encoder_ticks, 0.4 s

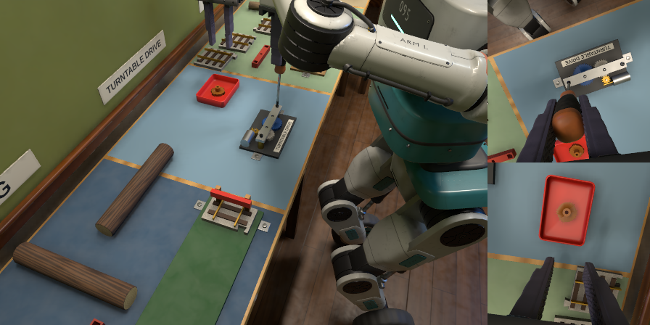R joints 115 51 -117 90 106 -83 -33, 499 -320 929, 0 0 -100, 92 -39 0, 40. L joints 103 -9 -81 82 101 -98 -122, 351 -126 995, 0 0 -100, 57 82 0, 29. Torso joints 315. Base. Camera 450 640 1455, -1 -68 -73, -100 3 -2
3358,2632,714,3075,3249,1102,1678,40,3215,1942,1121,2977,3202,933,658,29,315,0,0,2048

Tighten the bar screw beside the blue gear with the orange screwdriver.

3361,2632,715,3075,3250,1099,1678,40,3248,1944,1103,2970,3236,951,1111,0,313,0,0,2048
